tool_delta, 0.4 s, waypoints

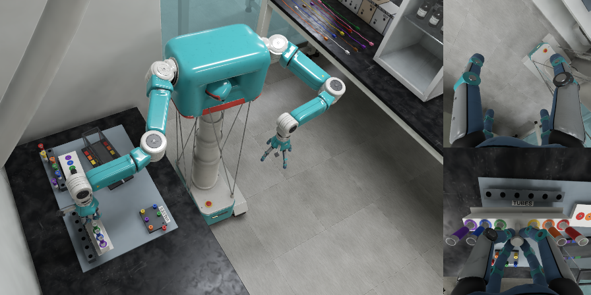R -374 1312 656, 0 100 0, 22 0 98, 13, tips 0 -13 122, 13 0 123, 0 13 123, -13 0 123. L 373 1331 1013, 0 100 0, -90 0 -44, 126, tips 0 73 123, 73 0 123, 0 -73 123, -73 0 123. Base. Camera 1483, 7 79 61, 100 -9 0

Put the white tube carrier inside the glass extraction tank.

R520563458500500498487t500521486i469500477m500469477r532500476 L500500500 B500500500
